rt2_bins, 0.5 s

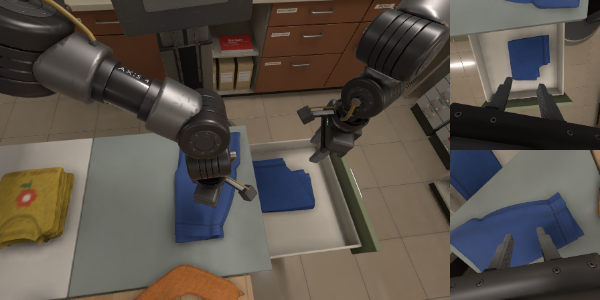R 557 -36 950, 0 5 -100, 85 -52 -3, 42. L 536 225 1023, -1 -8 -100, -88 47 -3, 44. Base. Camera 730 -73 1523, -44 14 -89, 26 97 3

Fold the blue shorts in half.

0 164 90 105 121 128 190 158 128 128 128 128 128 128 152 128 128 128
